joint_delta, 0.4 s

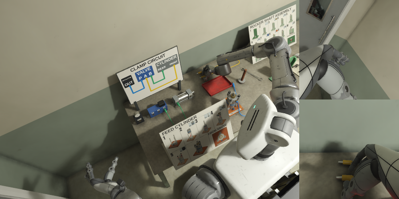R joints 74 67 -107 82 -142 20 -58, 706 -391 836, 25 39 -89, 84 -54 0, 13, tips 16 30 122, 18 72 124, 7 47 80, -11 43 71. L joints -29 53 70 141 -119 69 -76, 391 495 1231, 89 -32 -32, -34 -94 1, 104, tips 9 10 133, 25 -112 135, 6 -113 135, -11 -113 131. Torso joints 754. Base. Camera 28 326 1990, 55 -18 -82, -54 -83 -17

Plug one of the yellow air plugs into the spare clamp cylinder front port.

R473490526490472503513499t500500500i500500500m500500500r500500499 L500500499500499500501500 B500500500
